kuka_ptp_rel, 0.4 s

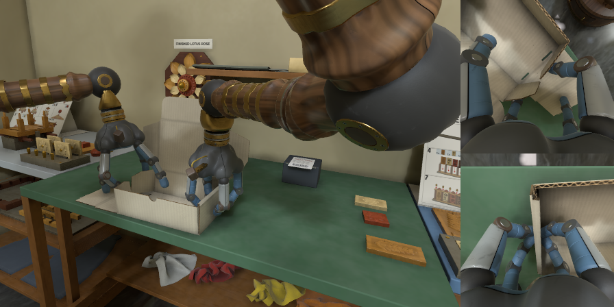R joints 43 52 -95 92 49 -82 8, 674 -143 25, 9 3 -100, 72 69 9, 11, tips 0 -16 170, 15 3 169, 5 14 170, -11 -5 169. L joints 45 39 -79 93 49 -90 40, 657 109 48, 1 -25 -97, -100 -2 -1, 80, tips 0 42 176, 110 0 179, -3 -57 185, -97 3 183. Torso joints 414. Base. Camera 81 -422 360, 89 37 -27, 39 -92 4

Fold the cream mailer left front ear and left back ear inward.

R: GRIP(0.0)
L: GRIP(55.2)
L: SET_thumb({thumb_x 0.0, thumb_y -4.5, thumb_z 5.0})
L: SET_middle({middle_x -0.7, middle_y 16.3, middle_z -2.9})
